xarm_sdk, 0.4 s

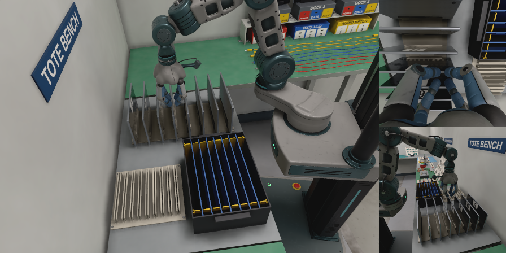R 540 -20 195, 1 1 -100, 52 85 1, 20, tips 0 -19 157, 19 0 157, 0 19 157, -20 0 157. Base. Camera 347 710 795, 13 -70 -70, -99 -12 -7
arm.set_servo_cartesian([539.9, -19.8, 195.1, 179.5, 0.1, 148.6])
arm.set_gripper_position(104)
arm.move_thumb(0.0, -19.3, 157.1)
arm.move_index(19.1, 0.0, 157.0)
arm.move_middle(0.0, 19.3, 157.4)
arm.move_ring(-19.7, 0.0, 157.2)
base.move(0.0, 0.0, 0.0)

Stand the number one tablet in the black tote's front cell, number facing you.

arm.set_servo_cartesian([610.4, -76.4, 195.9, 180.1, 0.0, 148.2])
arm.set_gripper_position(103)
arm.move_index(19.3, 0.0, 157.0)
arm.move_middle(0.0, 19.5, 157.5)
arm.move_ring(-19.8, 0.0, 157.1)
